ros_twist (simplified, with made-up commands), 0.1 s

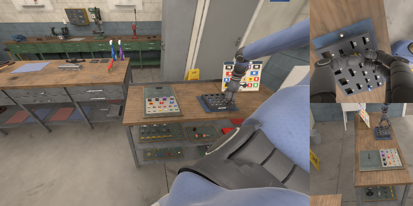R 321 -917 58, -6 2 -100, -57 82 6, 8, tips 0 -14 154, 15 17 160, -15 17 160. Base. Head -37 40. Camera 118 -57 612, 61 -46 -65, -61 -80 0

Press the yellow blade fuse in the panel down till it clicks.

twist: {linear: {x: 0.009, y: 0.006, z: 0.082}, angular: {x: 0.00, y: 0.00, z: 0.00}}
gripper: {position: 0.023}
thumb: {thumb_x: 0.000, thumb_y: -0.013, thumb_z: 0.004}
index: {index_x: 0.000, index_y: 0.000, index_z: 0.000}
middle: {middle_x: 0.000, middle_y: 0.000, middle_z: 0.000}
cmd_vel: {linear: {x: 0.000, y: 0.000}, angular: {z: 0.00}}
head: {pan: 0.00, tilt: 0.00}
